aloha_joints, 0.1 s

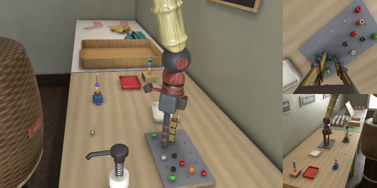R joints -17 42 40 80 -1 18 39, 557 160 38, 0 0 -100, -37 -93 0, 26. Torso joints 411. Camera 471 -476 531, -1 88 -47, 100 4 5
[-0.296, 0.729, 0.701, 1.397, -0.013, 0.306, 0.684, 0.19, 0.411]

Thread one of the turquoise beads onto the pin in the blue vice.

[-0.295, 0.731, 0.702, 1.396, -0.013, 0.305, 0.683, 0.00, 0.411]
